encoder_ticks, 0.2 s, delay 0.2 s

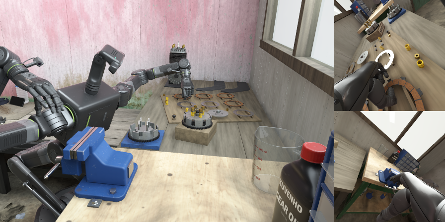R joints 153 87 -46 123 -76 112 -142, 329 -376 233, 34 0 -94, 94 0 34, 96, tips 15 -12 123, 21 106 124, 4 106 125, -13 107 122, -28 104 102. L joints 100 109 -60 84 129 -96 -70, 344 578 18, 0 0 -100, -59 81 0, 18, tips 17 -24 106, 17 -70 108, 6 -43 74, -10 -40 66, -21 -39 60. Torso joints 53. Base. Camera 1056 -906 541, -46 82 -34, 87 50 2
3784,3042,1526,3451,1188,3321,436,96,15,-12,123,21,106,124,4,106,125,-13,107,122,-28,104,102,3182,3293,1361,3008,3521,958,1251,18,17,-24,106,17,-70,108,6,-43,74,-10,-40,66,-21,-39,60,53,0,0,2048

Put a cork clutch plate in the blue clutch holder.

3784,3042,1526,3451,1188,3320,436,96,15,-12,123,21,106,124,4,106,125,-13,107,122,-28,104,102,3182,3296,1353,3011,3523,965,1247,13,17,-29,106,17,-65,108,6,-44,75,-10,-40,66,-20,-39,60,53,0,0,2048
